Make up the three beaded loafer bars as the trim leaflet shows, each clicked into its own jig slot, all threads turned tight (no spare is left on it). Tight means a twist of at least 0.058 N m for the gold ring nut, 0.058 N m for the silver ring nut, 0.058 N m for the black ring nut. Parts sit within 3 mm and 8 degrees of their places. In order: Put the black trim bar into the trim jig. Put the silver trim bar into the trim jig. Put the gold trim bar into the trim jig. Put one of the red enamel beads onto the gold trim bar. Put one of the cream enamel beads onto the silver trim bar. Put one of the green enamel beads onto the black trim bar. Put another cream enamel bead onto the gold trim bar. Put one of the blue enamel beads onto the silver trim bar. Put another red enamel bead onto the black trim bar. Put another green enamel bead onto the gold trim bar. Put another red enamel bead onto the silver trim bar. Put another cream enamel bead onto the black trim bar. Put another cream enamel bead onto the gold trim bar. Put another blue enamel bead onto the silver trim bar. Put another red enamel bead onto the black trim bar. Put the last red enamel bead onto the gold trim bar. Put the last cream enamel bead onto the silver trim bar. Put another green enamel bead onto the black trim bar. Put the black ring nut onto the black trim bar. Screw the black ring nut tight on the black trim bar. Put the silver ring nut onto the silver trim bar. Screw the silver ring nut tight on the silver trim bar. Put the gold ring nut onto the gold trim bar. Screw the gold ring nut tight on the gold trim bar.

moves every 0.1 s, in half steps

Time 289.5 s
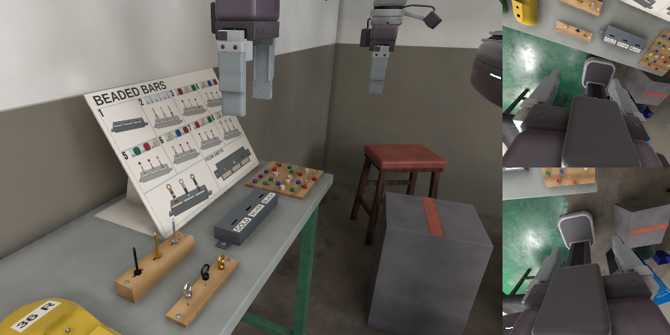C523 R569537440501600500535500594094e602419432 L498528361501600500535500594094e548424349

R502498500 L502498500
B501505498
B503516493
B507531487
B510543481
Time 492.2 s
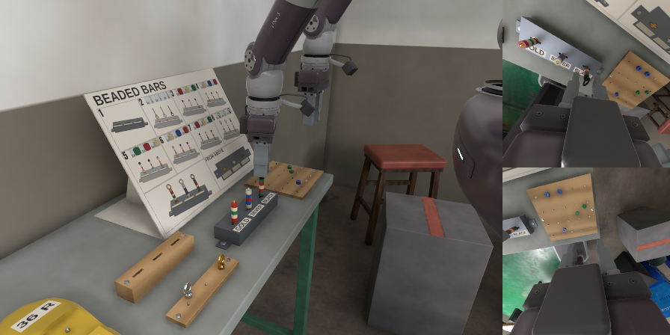C523 R537562458500600500546500589040e573452428 L504578414500600500504500600027e533474370

L501498497502394499500
L501498497502394499500
L501498497502394499500
L501498497502394499500
L501498497502394499500
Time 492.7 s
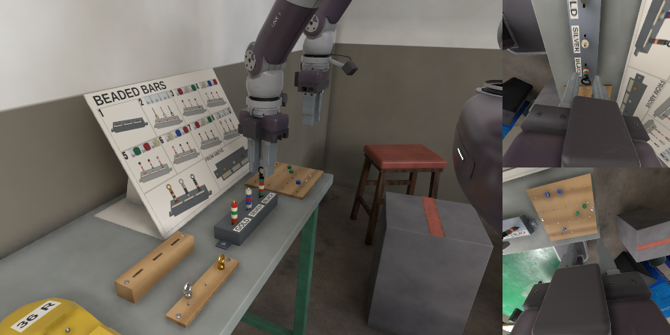C523 R537562458500600500546500589040e573452428 L504578414499600500416499555027e533474370

L501498497501394497500
L501498497501394497500
L501498497500392500500
L501498497500418500500
L501498497500460500500
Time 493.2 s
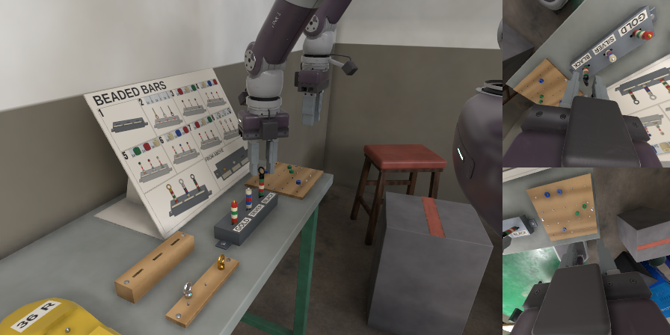C523 R537562458500600500546500589040e573452428 L505578414500600500404500471027e533474370

hold
hold
L501498497500502500473
hold
hold
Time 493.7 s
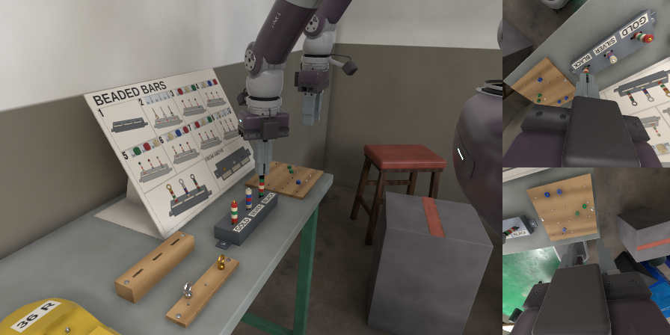C523 R537562458500600500546500589040e573452428 L505578414500600500405500470003e533474370

hold
L499498498503508501500
L499500498501546502500
L499500498500586500500
L501500497500604500500
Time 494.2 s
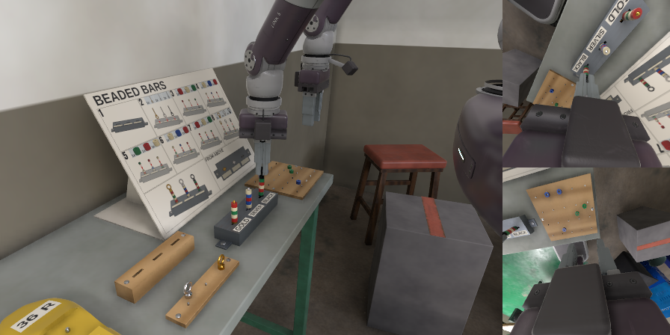C523 R537562458500600500546500589040e573452428 L504578414500600500401500514003e533474370

L501502497501604502500
L501502497499606503500
L501502497498608501500
L501502496498608501500
L501502496500608500500
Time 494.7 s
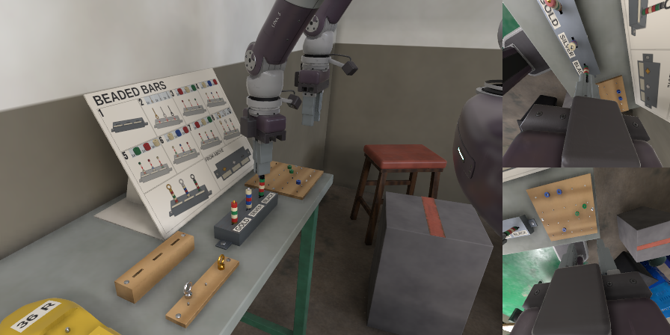C523 R537562458500600500546500589040e573452428 L505578414500600500461500592003e533474370

L501502496498608501500
L501502496499606503500
L501502497499608503500
L501502496498606501500
L501502496498608501500
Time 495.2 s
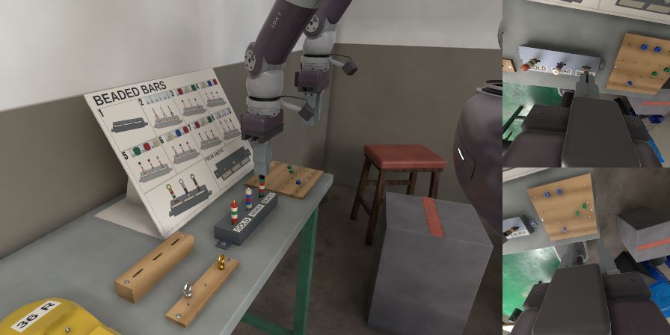C523 R537562458500600500546500589040e573452428 L505578414500600500558500582003e533474370

L501502496499608503500
L501502496499608503500
L501502496498606501500
L501502496498608501500
L501502496499608503500
